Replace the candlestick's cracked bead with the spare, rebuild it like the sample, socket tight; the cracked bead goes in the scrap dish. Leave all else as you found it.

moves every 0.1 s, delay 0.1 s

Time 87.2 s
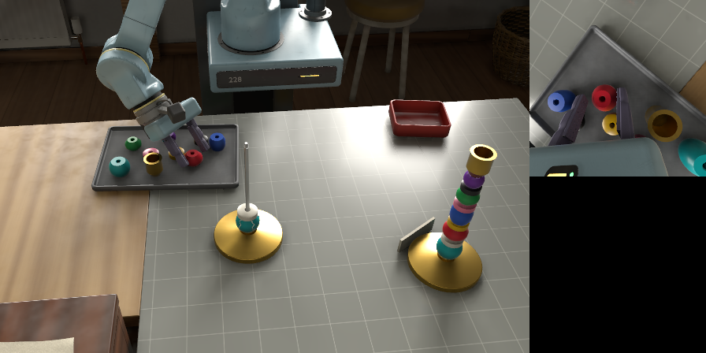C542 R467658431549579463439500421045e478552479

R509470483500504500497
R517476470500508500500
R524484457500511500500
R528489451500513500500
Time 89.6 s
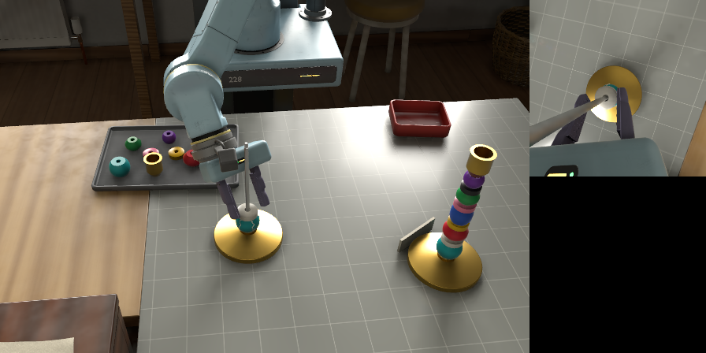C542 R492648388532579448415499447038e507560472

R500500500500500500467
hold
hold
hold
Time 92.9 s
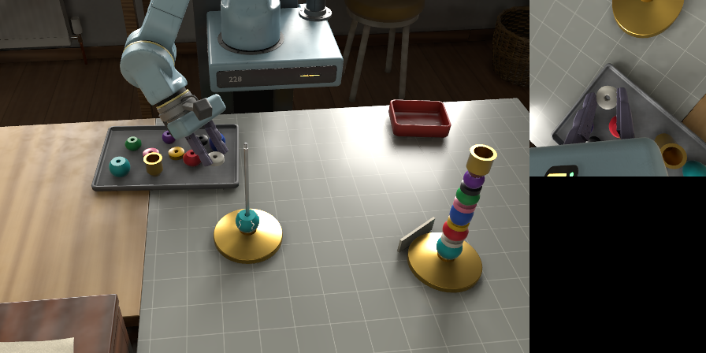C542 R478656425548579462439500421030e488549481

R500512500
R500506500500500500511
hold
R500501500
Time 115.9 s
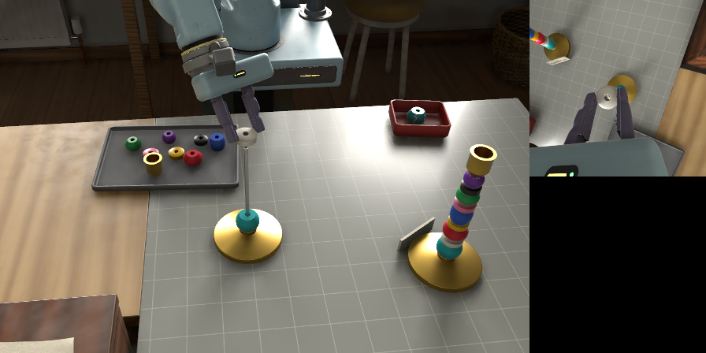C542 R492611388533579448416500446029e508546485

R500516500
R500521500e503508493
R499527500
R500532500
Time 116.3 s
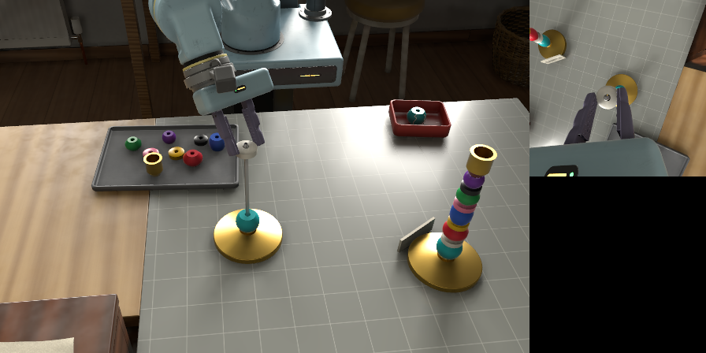C542 R492618388533579448416500446029e509548483

R499536500
R499538500
R500538500
R500535499
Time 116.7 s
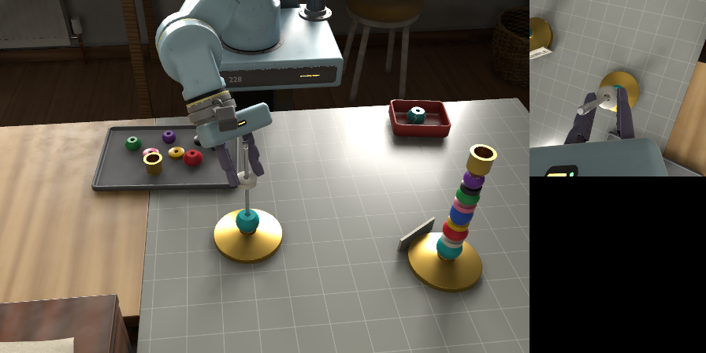C542 R492633388534579448416500446029e508554478

R499528499
R499522500
R499515500
R499508499500500500511
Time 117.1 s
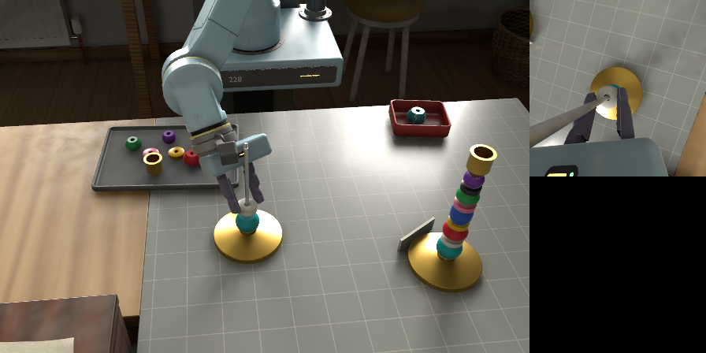C542 R492646388534579448416500446029e507559473

hold
R500501500
hold
hold
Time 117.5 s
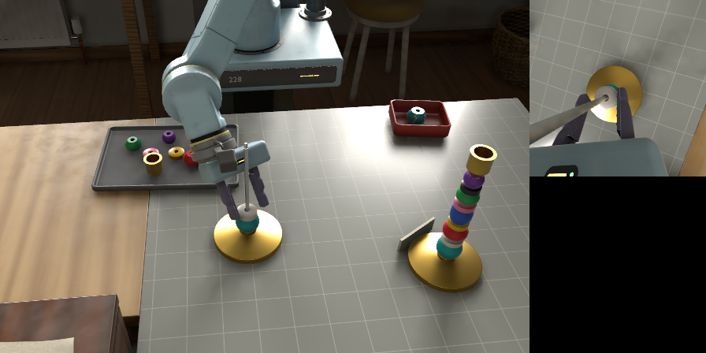C542 R492649388533579448416500446041e507561472

hold
R496493503
R491486508
R484481519500499500500
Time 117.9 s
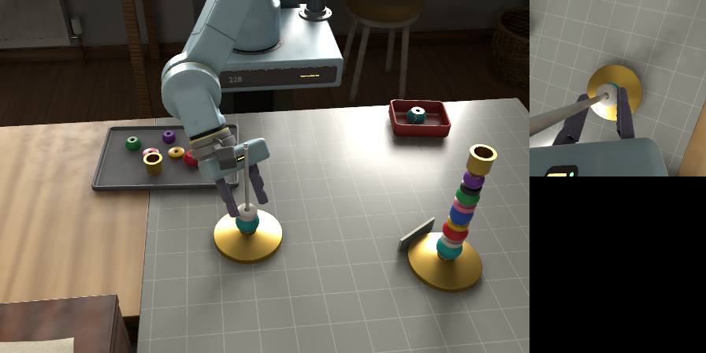C542 R491647389533579448416500446041e507560473

R479483529500496500505
R474493540500492500500
R471506545500489500500e474486510
R469512548500487500500e471491507
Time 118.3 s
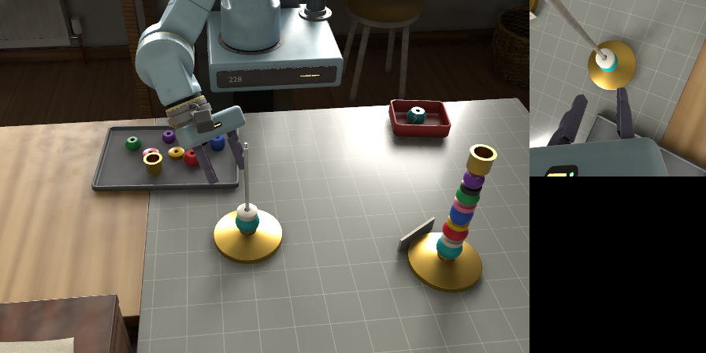C542 R482642403537579451421500439046e500551479

R468512549500487500500
R470512547501487500500
R472512544501488500500
R479509532500491500500
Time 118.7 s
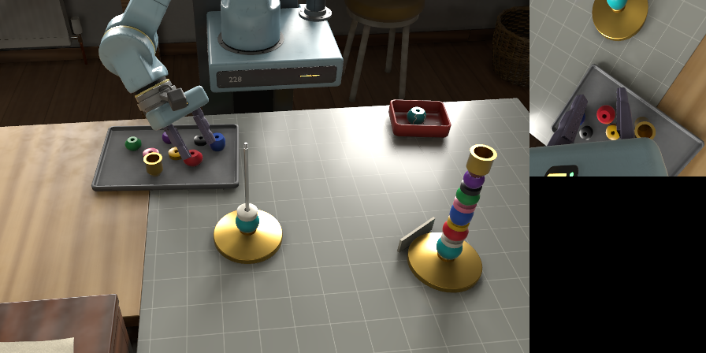C542 R468647424546579459434499425046e487547482

R486506521500494500500
R493503510
hold
hold
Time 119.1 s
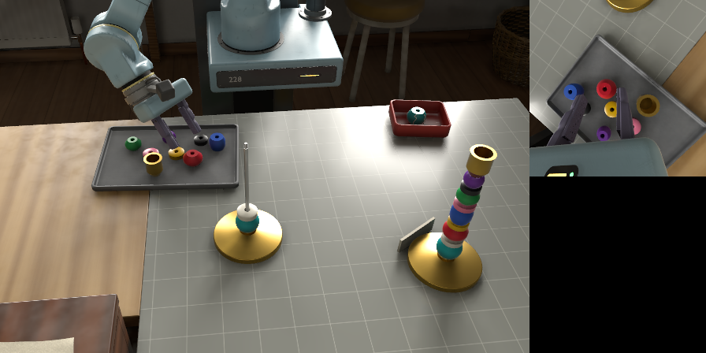C542 R463649432549579462439499421046e480547484

R505510498501500500500
R509519497
R508524497
R504522500
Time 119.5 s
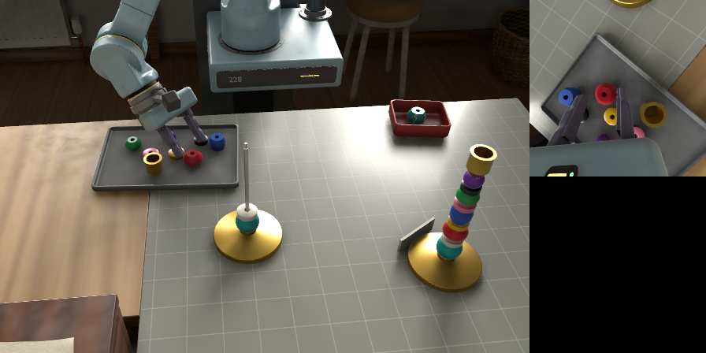C542 R466655431549579463439500421046e480549482

R502516501
R502507502
hold
R500500500
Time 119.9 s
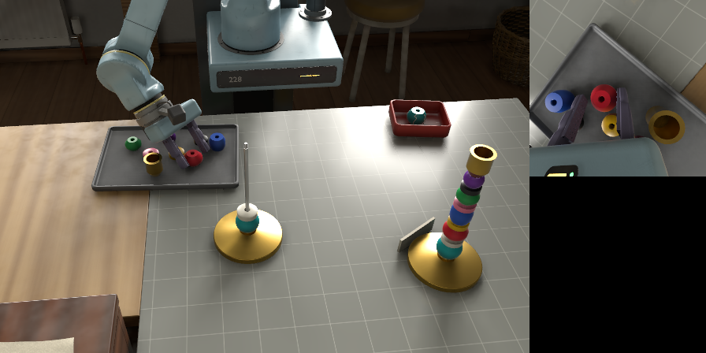C542 R467660431549579463439500421046e479553478

R500501500501500500460
R500500500501500500460
R500500500500500500460
R500500500499500500462
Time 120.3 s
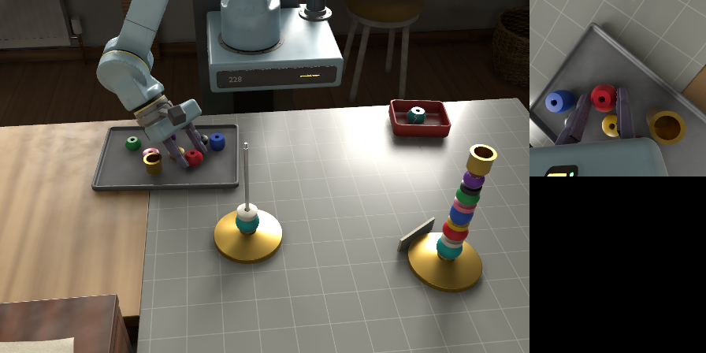C542 R467660431549579463439501421034e480553478

hold
hold
hold
hold
R500492500
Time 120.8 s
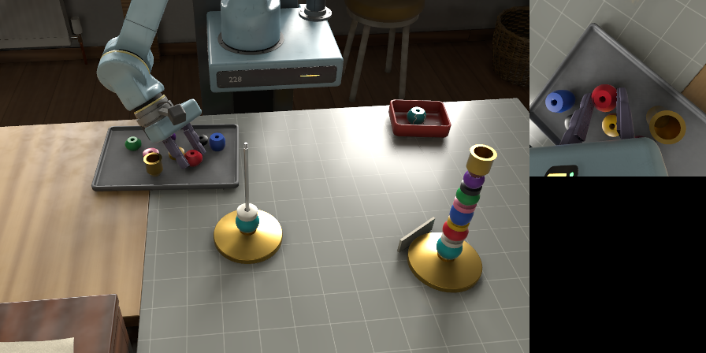C542 R467660431549579463439500421033e479553478

R501483498
R504469492500502500500
R509460484501504500500
R515457475500507500500
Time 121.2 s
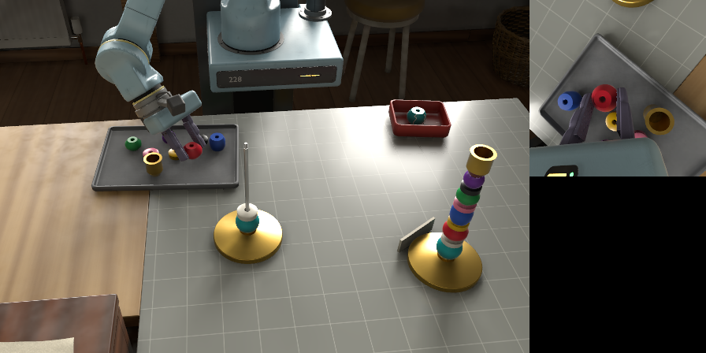C542 R467653430548579462438500421033e482549482

R519459467500509500500
R521461463500510500500
R522460463500510500500
R522461464499510500500
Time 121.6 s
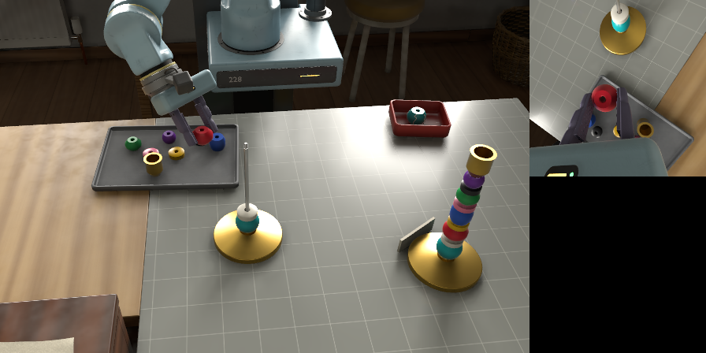C542 R475635416543579457429501429033e492542487

R521462464499510500500
R520463465500509500500
R518466468500508500500
R514475476500507500500
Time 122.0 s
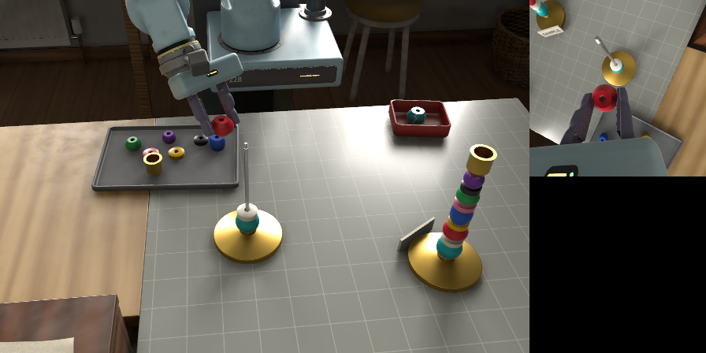C542 R484618401537579451420501440033e502541489

R509484485499505500500
R504493493
R501498498
hold
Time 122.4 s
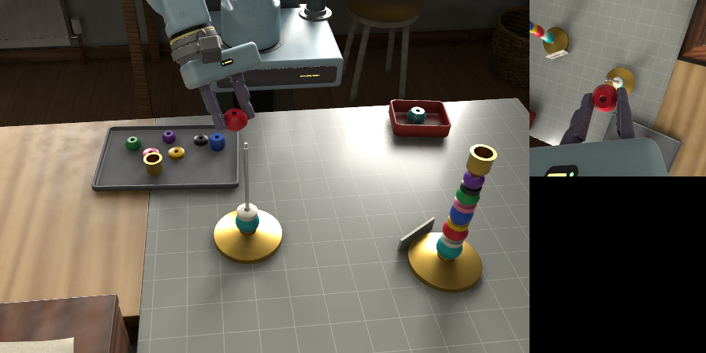C542 R488610393533579448416500446033e506542488

hold
R503500495
R507500489
R509502488
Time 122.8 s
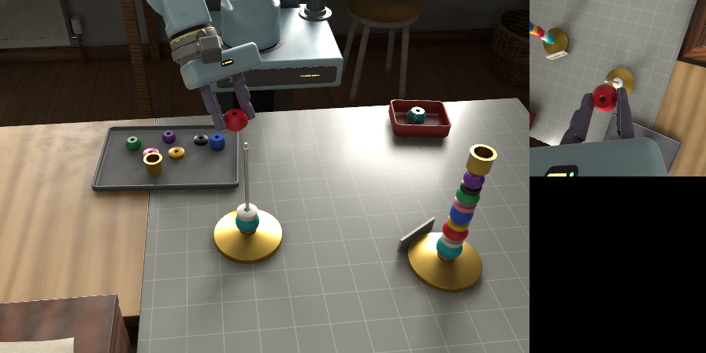C542 R489610392533579448416500446033e506543488

R508503490
R505504494
R502505497
R500507500e503504496
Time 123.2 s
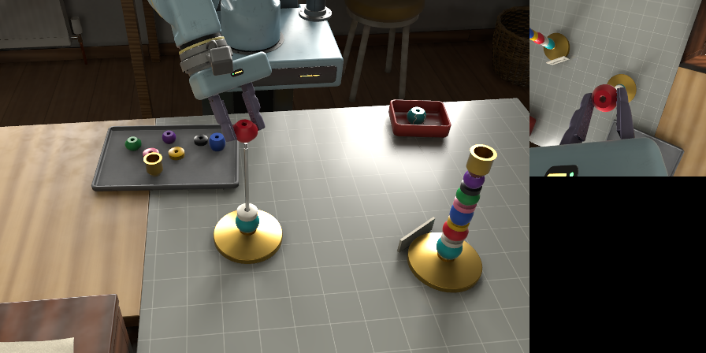C542 R492611388533579448416500446033e508546485

R500511500
R500518500
R499524500
R500533500
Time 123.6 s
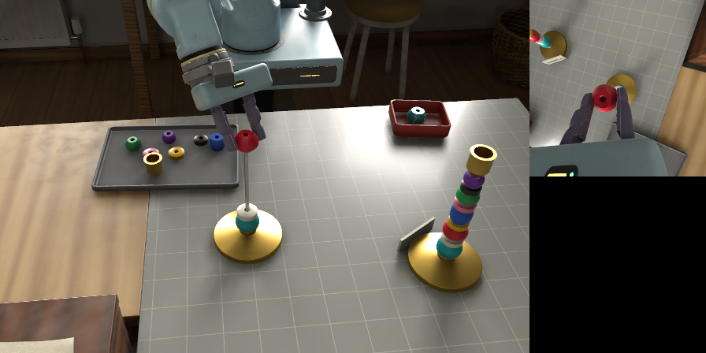C542 R492616388533579448416500446033e508548483

R500540500
R499543500
R499542500
R499536500
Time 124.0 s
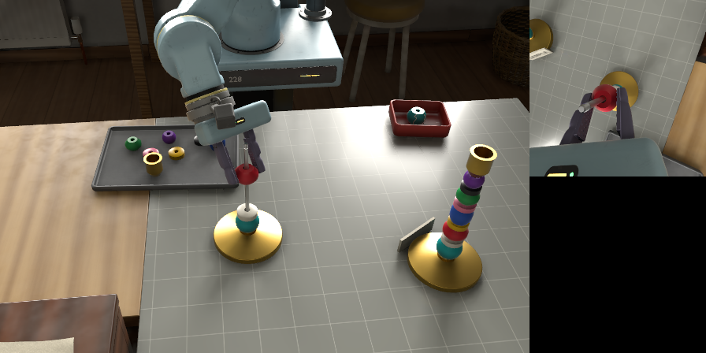C542 R492633388533579448416500446033e508553478

R499528500
R499518501
R499509500500500500511
hold
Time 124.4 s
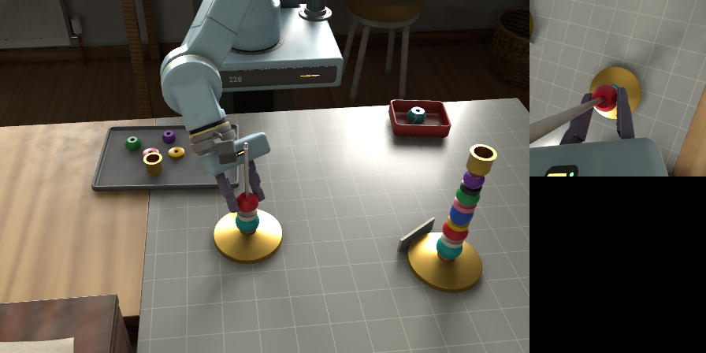C542 R492645388533579448416500446033e507559473

R500501500
hold
hold
hold
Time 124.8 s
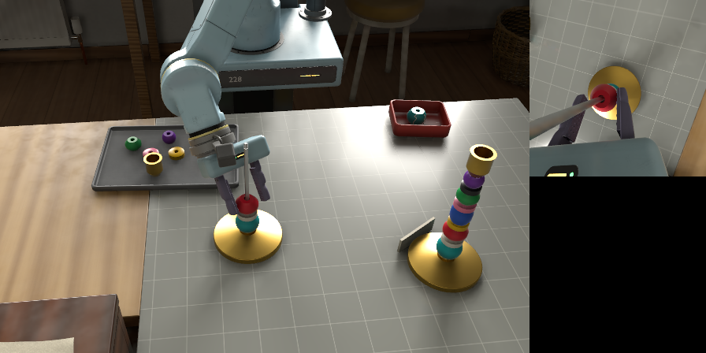C542 R491646388533579448416500446045e506559473

R495491505
R489484511
R480482524500497500500
R473487536500494500495
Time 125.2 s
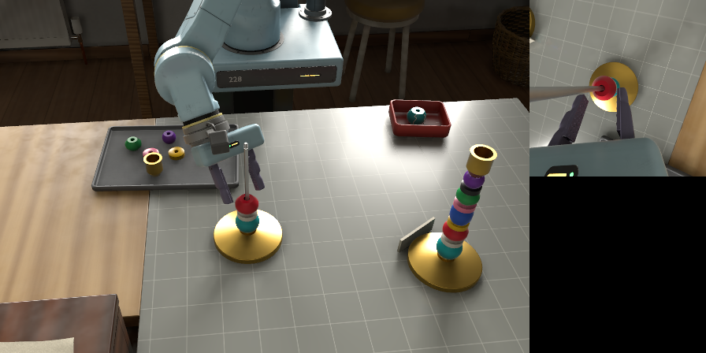C542 R488642391533579448416500446045e505556475

R467497546500491500500
R464509551500489500500e470487511
R462515552501488500500
R462514553501488500500
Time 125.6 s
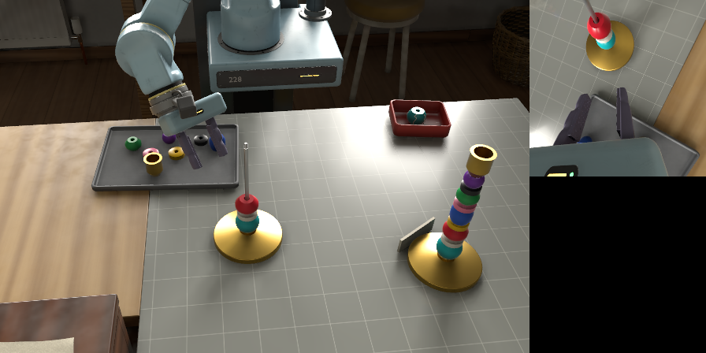C542 R474642411540579453424500435040e494548482

R461514553500488499500
R464514550500488499500
R473511538500491500500
R483507524501494500500
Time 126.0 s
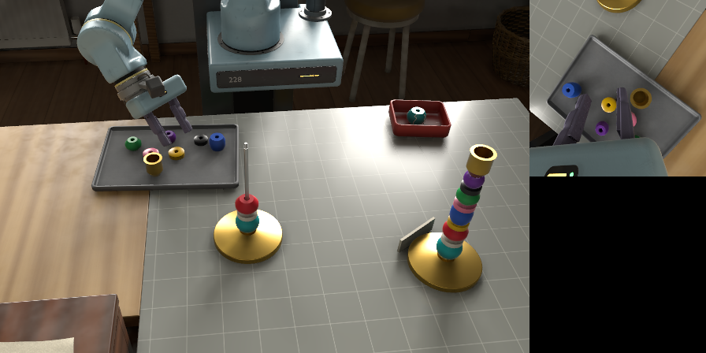C542 R459648433548579461436500423040e478546485

R491504512501497500500
hold
hold
hold
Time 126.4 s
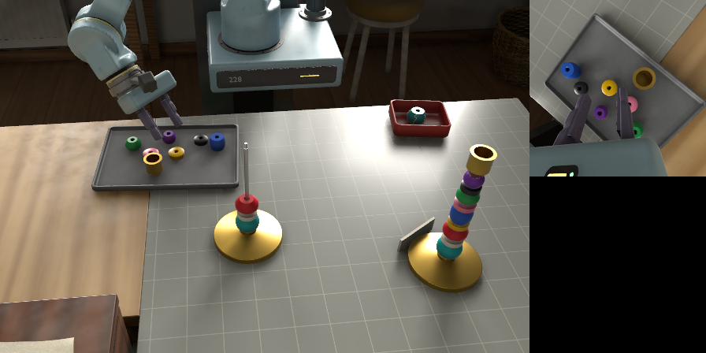C542 R456649438549579463439500421040e474546486

R505510497
R510519495
R509524496
R504522499499500500500
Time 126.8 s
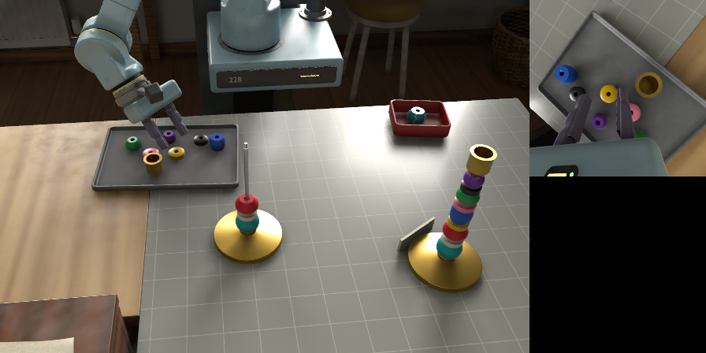C542 R458654436549579463439501421040e474549484

R501516501
R501507502
R501502502
hold
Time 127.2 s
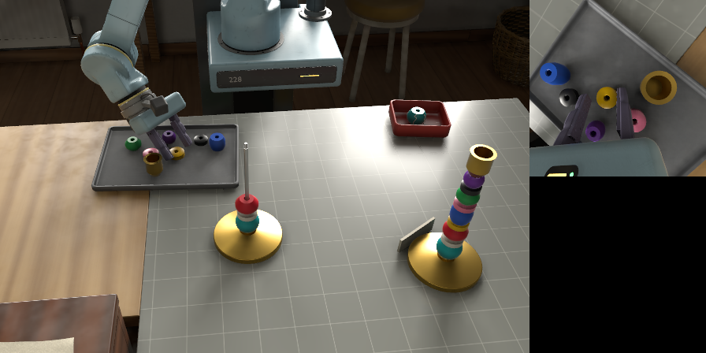C542 R459660437549579462439500421040e473552480

hold
R500499500500500500460
hold
hold
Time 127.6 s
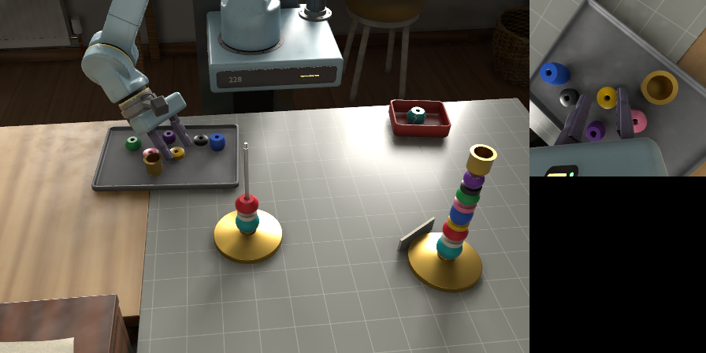C542 R459660437549579462439500421035e473552480

hold
hold
hold
hold
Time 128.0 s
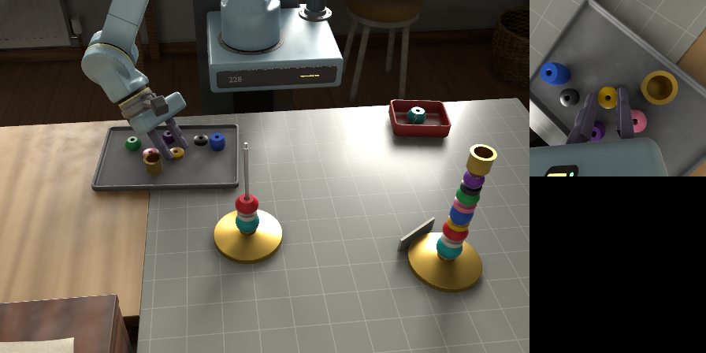C542 R459660437549579462439500421028e473552481

hold
R500491499
R501480498
R508467490500502500500
R515459479500505500500
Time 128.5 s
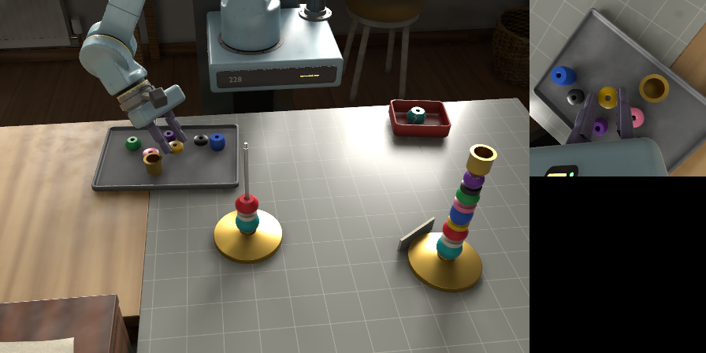C542 R459654436549579462439500421028e474550483

R522457469500507501500
R527460462500509500500
R529463459500510500500
R529463459500510500500
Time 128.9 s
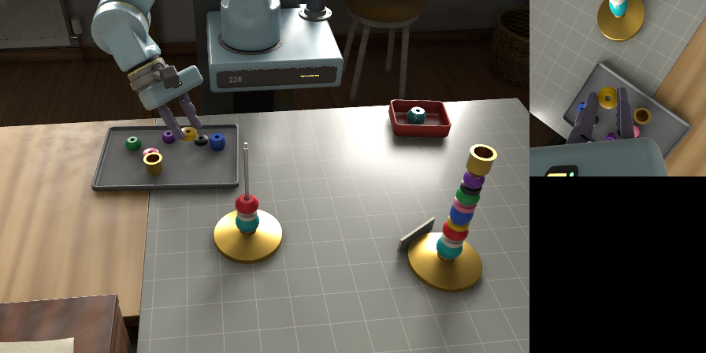C542 R469636422544579457430500428028e486542488

R529462460500509500500
R528463460500509500500
R528463460499509500500
R526467464499509500500
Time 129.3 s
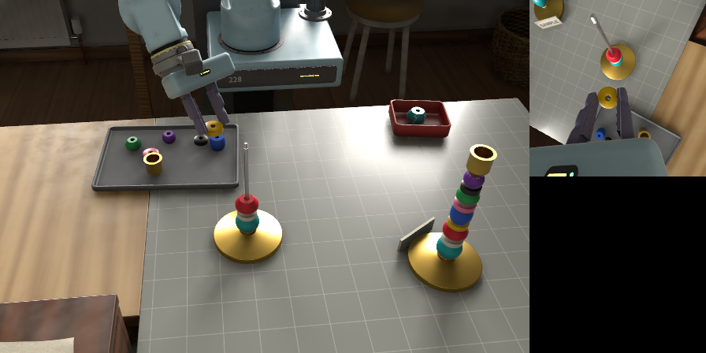C542 R482620404538579452421500439028e498540490

R519475473500507500500
R512484483500504500500
R505492492
hold
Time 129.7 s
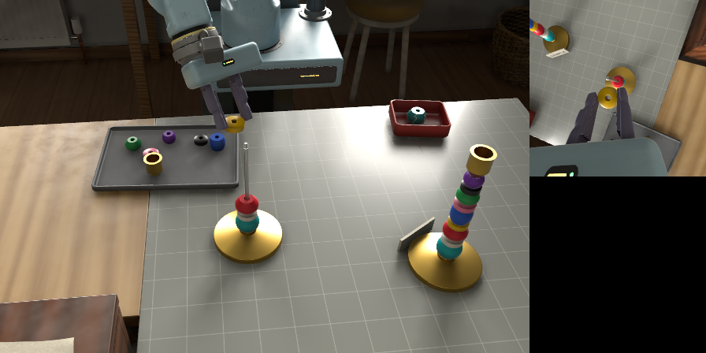C542 R489610393533579449416500446028e505542489

hold
hold
R504500494500501500500e506504496
R508501489e508508493
R509502487500501500500
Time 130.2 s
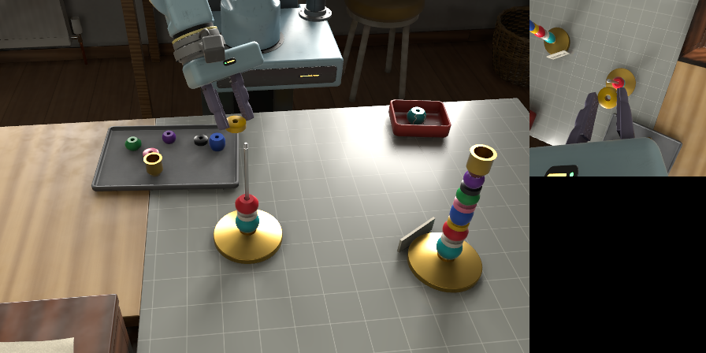C542 R489610392533579448416500446028e506543488

R506502490
R504504494
R502505497
R500507499
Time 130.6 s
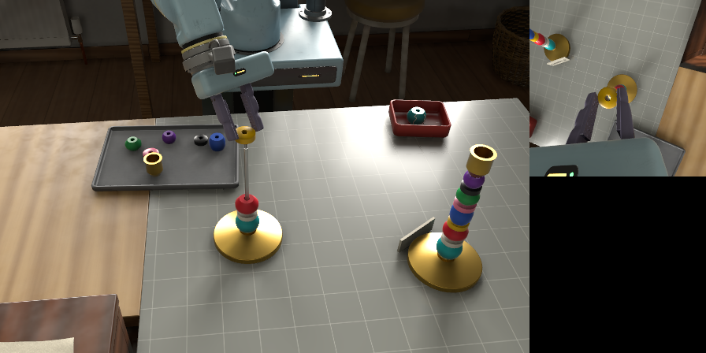C542 R492611388533579448415500447028e508546485

R500511500
R500516500
R500521500
R500527500
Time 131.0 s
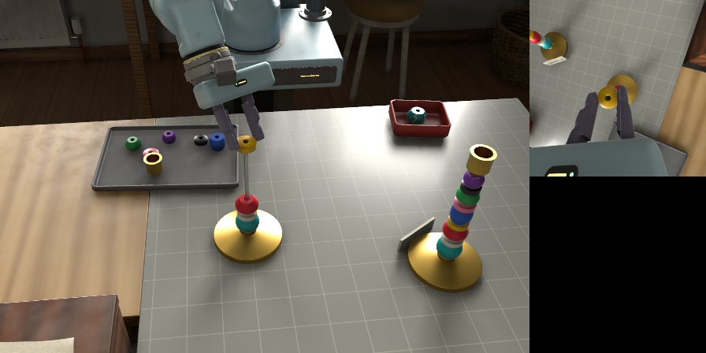C542 R493616388533579448415500447028e508547484

R500532500
R499535499
R499534499
R500529500
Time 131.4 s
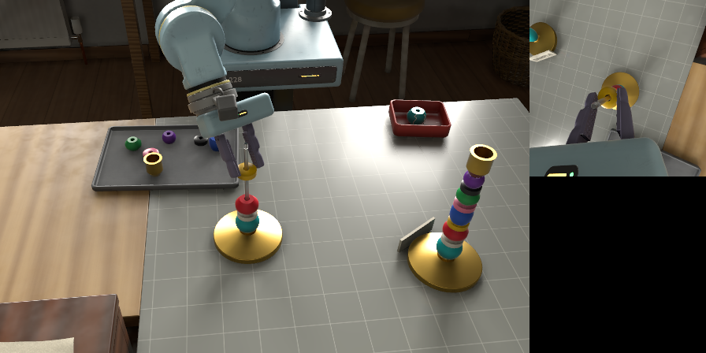C542 R493629388533579448415500447028e508551480

R499523499
R500515499
R499508499499500500511
hold
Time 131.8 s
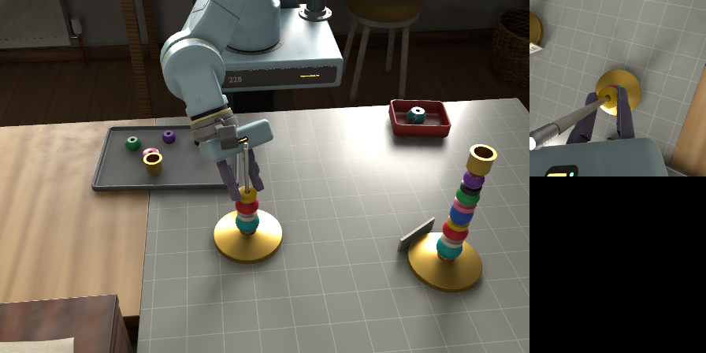C542 R493639388533579448415500447028e507555476

R500501500
hold
hold
hold
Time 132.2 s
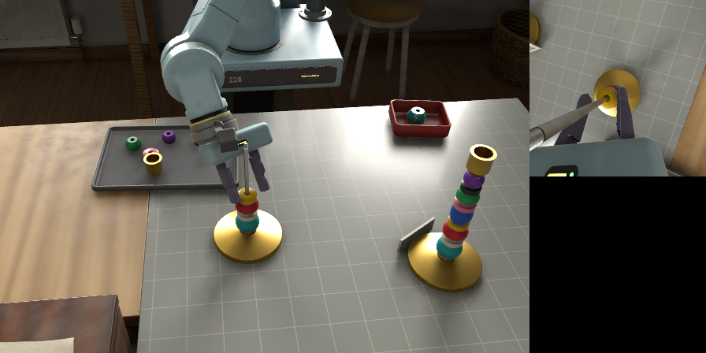C542 R492640388533578447415500447039e507556476

R496492504
R490484511
R485483525500498500500
R484490538501495500503
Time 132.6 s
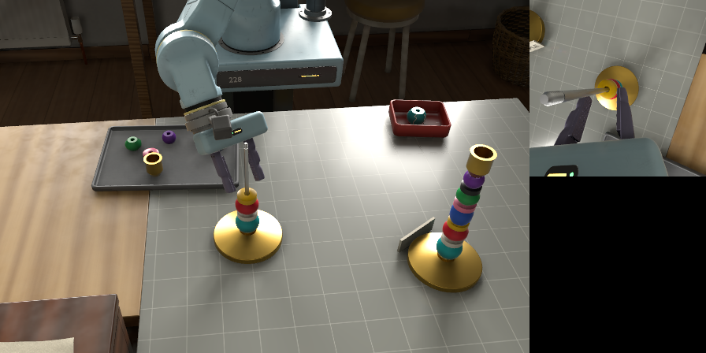C542 R490635391533578447416500447039e506553478

R483503550501491500500e484478519
R483516558500489500500e480483515
R483522561500488500500
R483522561500487500500
